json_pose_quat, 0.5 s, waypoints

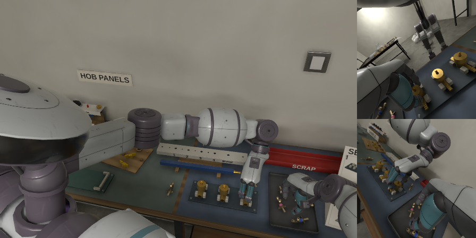R 689 -324 97, 3 12 -99, 70 70 11, 28, tips 21 24 153, 22 91 155, 9 54 93. L 682 -167 58, 0 -1 -100, 97 24 0, 27, tips 21 -34 153, 34 -81 154, 9 -82 154. Base. Camera -62 -386 954, 66 47 -59, 56 -83 -3
{"right": {"position": [0.689, -0.324, 0.097], "rotation": [0.010, -0.379, -0.923, -0.061], "gripper": 0.028, "thumb": [0.021, 0.024, 0.153], "index": [0.022, 0.091, 0.155], "middle": [0.009, 0.054, 0.093]}, "left": {"position": [0.682, -0.167, 0.058], "rotation": [0.006, 0.615, 0.789, -0.004], "gripper": 0.027, "thumb": [0.021, -0.034, 0.153], "index": [0.034, -0.081, 0.154], "middle": [0.009, -0.082, 0.154]}, "base": [0.000, 0.000, 0.000]}

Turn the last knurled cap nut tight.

{"right": {"position": [0.689, -0.323, 0.098], "gripper": 0.027, "thumb": [0.021, 0.025, 0.153], "middle": [0.009, 0.055, 0.093]}, "left": {"position": [0.683, -0.166, 0.058], "rotation": [0.001, 0.678, 0.735, 0.008], "gripper": 0.012, "thumb": [0.024, -0.049, 0.149], "index": [0.033, -0.072, 0.152], "middle": [0.009, -0.074, 0.151]}}
